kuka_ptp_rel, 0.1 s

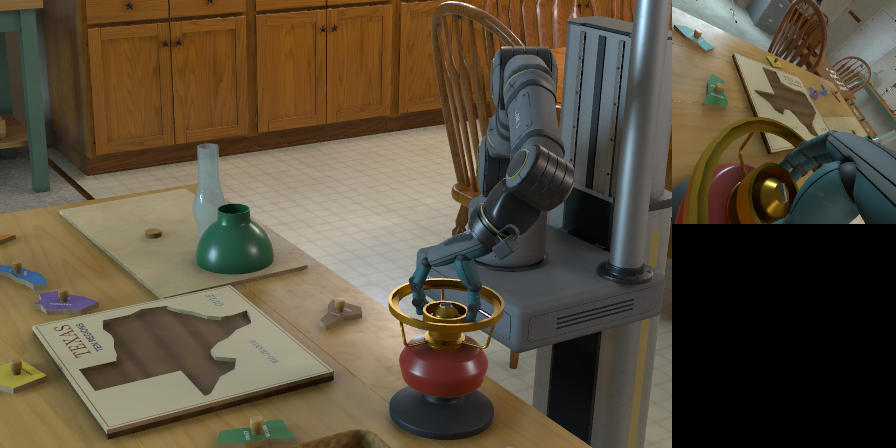R joints -54 38 2 67 -35 91 118, 410 327 148, 0 1 -100, 53 -85 0, 51, tips 12 7 105, 18 71 105, 3 71 105. Torso joints 482. Base. Camera 1151 1360 720, -46 -82 -34, -87 49 1

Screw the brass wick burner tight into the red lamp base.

PTP_REL {A1 0.22, A2 -2.05, A3 0.50, A4 3.20, A5 -1.34, A6 -3.17, A7 -2.90}
GRIP(52.2)
SET_thumb({thumb_x -0.6, thumb_y -3.2, thumb_z -0.1})
SET_index({index_x 0.0, index_y 2.7, index_z 0.0})
SET_middle({middle_x -0.1, middle_y 1.6, middle_z 0.0})
